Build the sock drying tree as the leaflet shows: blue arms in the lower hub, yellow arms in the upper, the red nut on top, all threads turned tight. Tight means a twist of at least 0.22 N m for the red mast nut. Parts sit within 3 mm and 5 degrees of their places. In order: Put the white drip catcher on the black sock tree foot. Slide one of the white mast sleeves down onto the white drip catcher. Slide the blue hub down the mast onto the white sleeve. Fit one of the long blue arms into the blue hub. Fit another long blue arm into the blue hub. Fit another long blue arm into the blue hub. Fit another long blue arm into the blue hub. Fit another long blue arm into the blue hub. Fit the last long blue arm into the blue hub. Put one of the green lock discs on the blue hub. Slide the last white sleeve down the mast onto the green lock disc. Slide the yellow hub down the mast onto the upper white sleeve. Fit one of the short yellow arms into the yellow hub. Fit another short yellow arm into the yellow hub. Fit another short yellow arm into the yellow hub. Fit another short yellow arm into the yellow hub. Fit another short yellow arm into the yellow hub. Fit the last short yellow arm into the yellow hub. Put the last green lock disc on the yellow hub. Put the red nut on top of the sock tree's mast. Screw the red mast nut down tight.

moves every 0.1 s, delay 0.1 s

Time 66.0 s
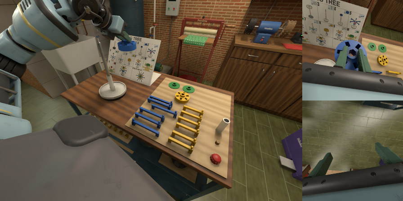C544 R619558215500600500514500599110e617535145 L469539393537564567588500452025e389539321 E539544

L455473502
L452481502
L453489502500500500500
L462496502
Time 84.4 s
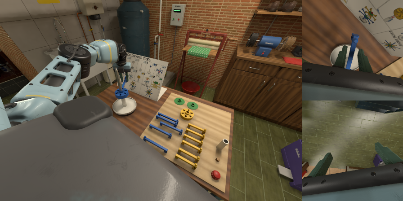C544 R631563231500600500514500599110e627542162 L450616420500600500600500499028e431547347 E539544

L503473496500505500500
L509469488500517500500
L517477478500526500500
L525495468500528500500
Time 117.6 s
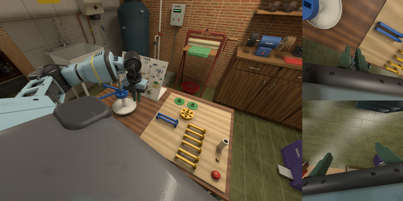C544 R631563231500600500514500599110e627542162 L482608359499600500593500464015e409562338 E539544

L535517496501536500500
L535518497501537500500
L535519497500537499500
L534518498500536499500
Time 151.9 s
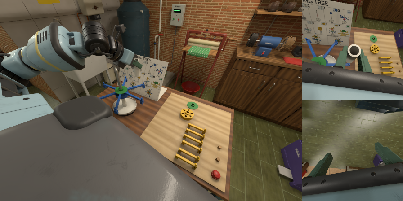C544 R631563231500600500514500599110e627542162 L479561377545567559579500439026e384545318 E539544

L454485525501492499500e481492475
L453491525502492499500e484494476
L455495525502492499500
L464498520501494499500
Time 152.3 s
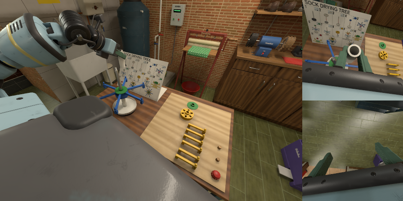C544 R631563231500600500514500599110e627542162 L459557388539564566586500448026e377542308 E539544

L475501513500496500500
L487501507501498500500
hold
hold
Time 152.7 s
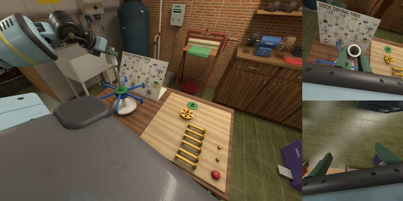C544 R631563231500600500514500599110e627542162 L452557391537564567587500451026e376541304 E539544

hold
L500508501499499500500
L499515501
L499517500
L500516500
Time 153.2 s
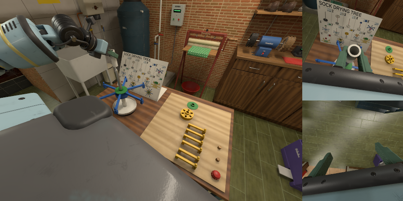C544 R631563231500600500514500599110e627542162 L452561392537564567588500452026e375540304 E539544

L500517500
L500519500
L500528500
L500537500
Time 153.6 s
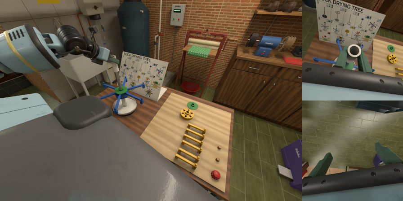C544 R631563231500600500514500599110e627542162 L452568392537564567588500452026e375540303 E539544

L500543500
L500545501e502504504
L500541501e502507505
L500535501
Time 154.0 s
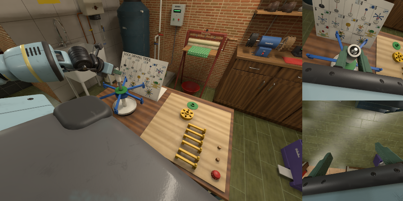C544 R631563231500600500514500599110e627542162 L452585391537564567588500452026e375540303 E539544

L500525501499500500500
L500517501
L500509501
hold
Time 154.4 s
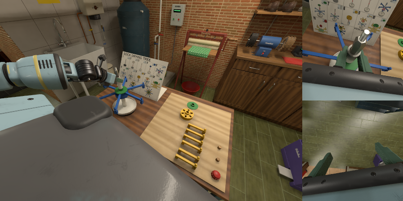C544 R631563231500600500514500599110e627542162 L452596391537565567588500452026e376542305 E539544

hold
L500500501500500500500
hold
hold
hold
L500500500
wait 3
L500500500500500500518
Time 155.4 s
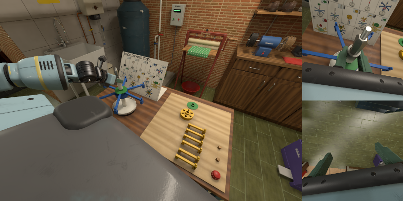C544 R631563231500600500514500599110e627542162 L452597391537564567588500452026e376542305 E539544

hold
hold
hold
hold
L497497495
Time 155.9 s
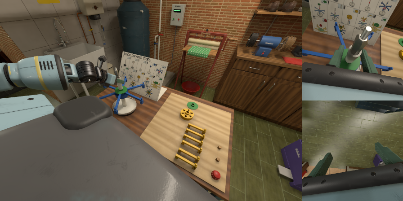C544 R631563231500600500514500599110e627542162 L452597391537564567588500452044e376542305 E539544

L491493486
L488488474
L489485464
L506494467
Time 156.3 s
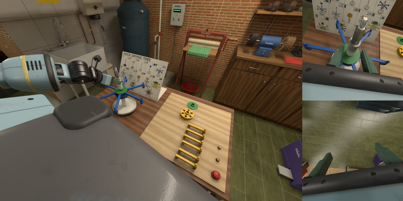C544 R631563231500600500514500599110e627542162 L448592381537564567588500452044e372537295 E539544

L530508478
L547518488499501500500
L551521492
L550520492
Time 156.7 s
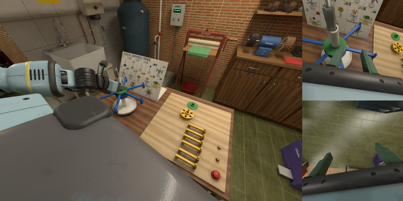C544 R631563231500600500514500599110e627542162 L464598374537565567587500451044e376544306 E539544

L550519492
L550518493
L551519495500500500512
L551519497
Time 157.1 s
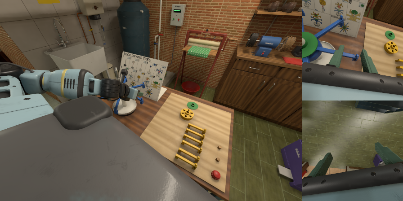C544 R631563231500600500514500599110e627542162 L486606372537564567587500451053e391554326 E539544

L550519497500501500500
L550518498e548521529
L550518499e551519525
L551517500e552519521
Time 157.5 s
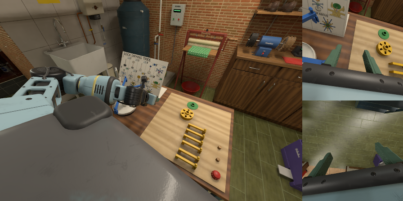C544 R631563231500600500514500599110e627542162 L505613371538564567587500451056e406561336 E539544

L551518501
L550518503
L550516504
L550517503
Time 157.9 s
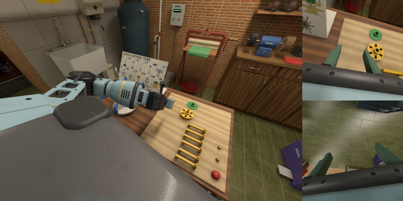C544 R631563231500600500514500599110e627542162 L530621373538564567587500451056e434572345 E539544

L550518503500501500500e550513501
L549518502e549511498
L548518499e547512494
L540515496e540511492
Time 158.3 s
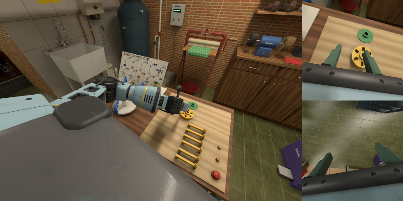C544 R631563231500600500514500599110e627542162 L551629374538565566587500450056e456577344 E539544

L528512496
L516507498
L506503499
hold
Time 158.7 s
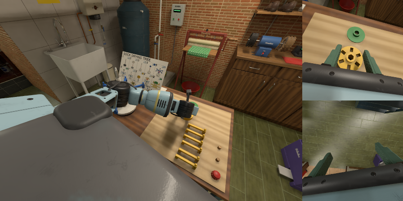C544 R631563231500600500514500599110e627542162 L560633373538564566587500450056e464580342 E539544

hold
L500502500
L500512500
L500522500e504504497
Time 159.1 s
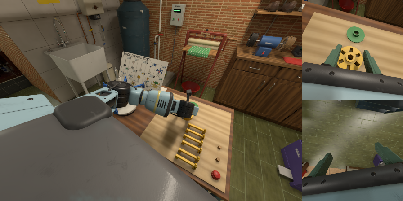C544 R631563231500600500514500599110e627542162 L560633373538564566587500450056e464580342 E539544

L500525500e508498499
L501521501e509494500
L500514500e506496500
hold
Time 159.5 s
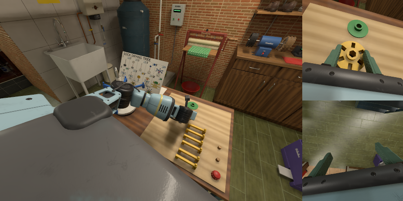C544 R631563231500600500514500599110e627542162 L560644373538564566587500450056e467580341 E539544

hold
L500500500500500500460
L500500500501500500460
L500500500500500500460
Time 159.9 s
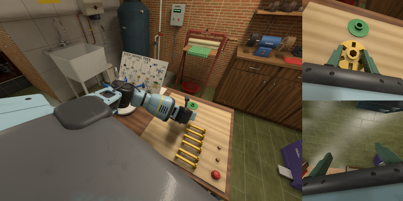C544 R631563231500600500514500599110e627542162 L560644373538564567587500450034e467580341 E539544

L500500499500500500466
hold
L500500500
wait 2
L500487500
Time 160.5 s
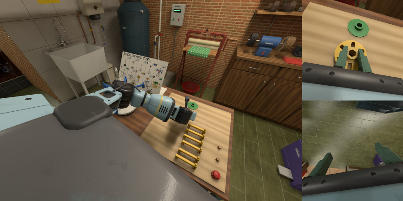C544 R631563231500600500514500599110e627542162 L560644373538564567587500450025e467580341 E539544

L499472500
L494458501
L486453502e480473512
L474453505e470471513
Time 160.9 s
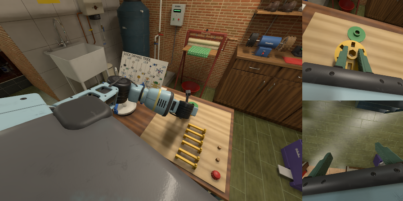C544 R631563231500600500514500599110e627542162 L557628373539564567587500450025e462572345 E539544

L464459507e460475511
L457464508e454479507
L455465509e452479504
L455467508e451479500
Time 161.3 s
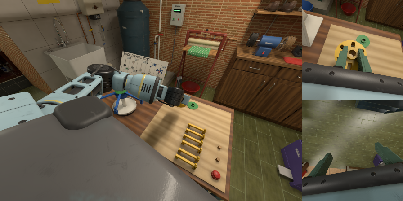C544 R631563231500600500514500599110e627542162 L540611376539564567587500450025e444562348 E539544

L454468508
L454465509500500500500
L454467509
L454466509
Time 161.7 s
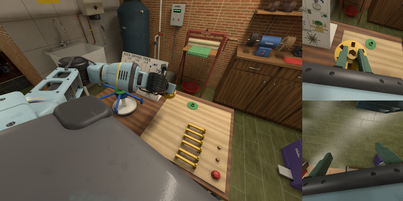C544 R631563231500600500514500599110e627542162 L520597379538564567587500450025e422554345 E539544

L455466508
L455467508
L455467508
L455466509
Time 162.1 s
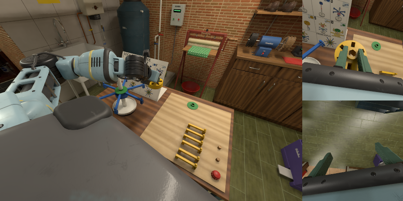C544 R631563231500600500514500599110e627542162 L503584382538564567587500450025e408550338 E539544

L455467509
L455467508
L455467508
L453471509
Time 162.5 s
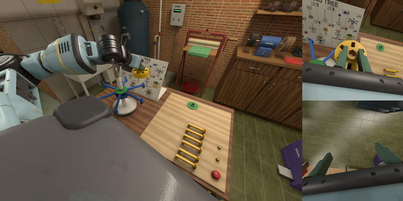C544 R631563231500600500514500599110e627542162 L483570385538564566587500450025e392548326 E539544

L450476510
L448483510e475507470
L449490509500500499500e478511470
L459497508e484509476
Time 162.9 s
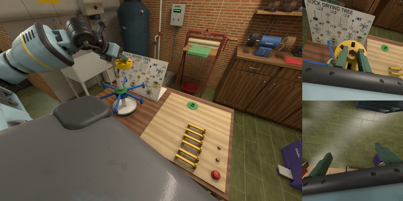C544 R631563231500600500514500599110e627542162 L462561389538564566587500450025e380549313 E539544

L471500506e490502483
L485502503e495500491
Le499502498
hold
